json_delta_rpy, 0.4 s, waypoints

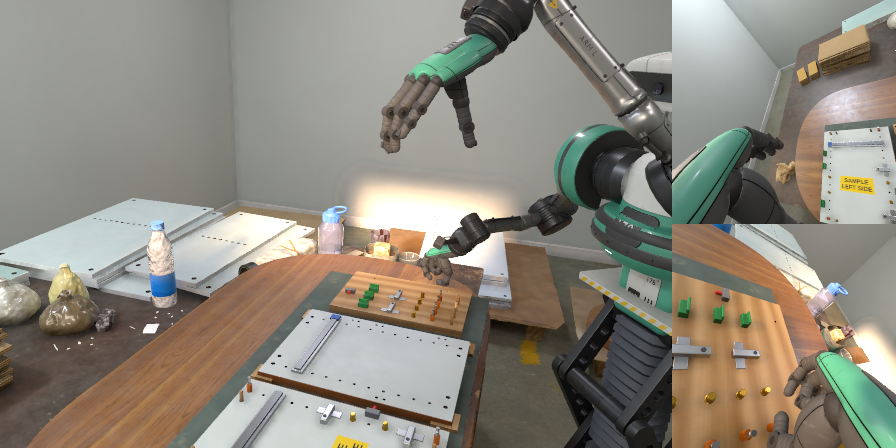R 295 -404 266, 1 -1 -100, 31 -95 1, 10, tips 17 30 106, 18 65 108, 6 44 75, -10 40 66, -21 39 59. L 597 142 768, 0 0 -100, -100 0 0, 96, tips 15 12 123, 21 -106 124, 4 -106 125, -13 -107 122, -28 -104 102. Base. Camera 883 765 884, -23 -91 -33, -97 24 2

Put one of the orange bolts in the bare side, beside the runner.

{"right": {"position": {"x": -22.4, "y": -7.5, "z": -15.4}, "rotation": {"roll": 0.0, "pitch": 0.4, "yaw": -2.7}, "thumb": {"thumb_x": -0.1, "thumb_y": -0.2, "thumb_z": 0.1}, "index": {"index_x": 0.0, "index_y": 0.1, "index_z": 0.1}, "middle": {"middle_x": 0.0, "middle_y": 0.0, "middle_z": 0.1}, "ring": {"ring_x": -0.1, "ring_y": -0.1, "ring_z": 0.3}, "little": {"little_x": 0.3, "little_y": 0.0, "little_z": 0.0}}, "left": {"position": {"x": 0.7, "y": 0.3, "z": -0.5}}, "base": {"forward": -0.1, "left": 0.0, "turn_left": 0.0}}
